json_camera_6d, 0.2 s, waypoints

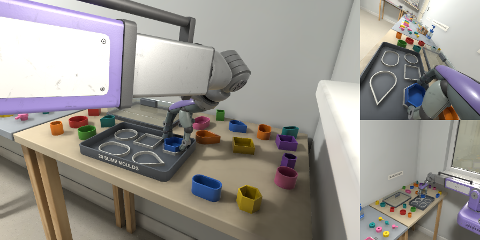R -14 51 572, -19 94 30, -57 -35 74, 56, tips 16 10 122, 24 82 123, 6 81 123, -8 29 66, -18 31 58. Base. Camera 293, 3 -93 -37
{"arm": {"position": [-0.014, 0.051, 0.572], "rotation": [-0.800, 0.030, -0.599, -0.570, -0.350, 0.743], "gripper": 0.056, "thumb": [0.016, 0.010, 0.122], "index": [0.024, 0.082, 0.123], "middle": [0.006, 0.081, 0.123], "ring": [-0.008, 0.029, 0.066], "little": [-0.018, 0.031, 0.058]}, "base": [0.000, 0.000, 0.000]}

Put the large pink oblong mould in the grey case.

{"arm": {"position": [-0.014, 0.051, 0.572], "rotation": [-0.801, 0.040, -0.597, -0.572, -0.344, 0.744], "gripper": 0.059, "thumb": [0.016, 0.009, 0.122], "index": [0.024, 0.084, 0.123], "middle": [0.006, 0.085, 0.123], "ring": [-0.008, 0.031, 0.071], "little": [-0.017, 0.030, 0.063]}, "base": [0.000, 0.000, 0.000]}
